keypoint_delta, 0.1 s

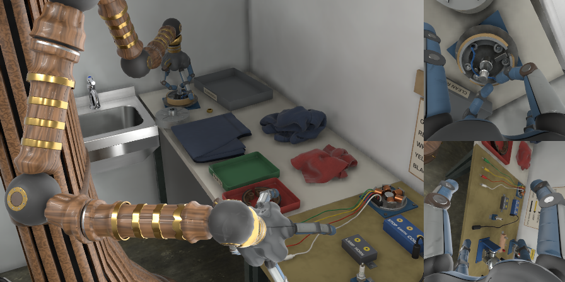R 116 757 885, 40 68 61, 91 -37 -19, 195, tips 0 -110 179, 109 0 179, 0 109 179, -109 0 179. L -198 902 2117, 1 100 4, -90 3 -44, 15, tips 0 18 163, 142 0 161, 0 -17 163, -145 0 158. Base. Camera 962, -3 49 87, 100 5 0

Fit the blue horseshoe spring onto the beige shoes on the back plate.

R500500500 L501464498496500491504499506t500506500i504500496m500494500r500500500 B500500500
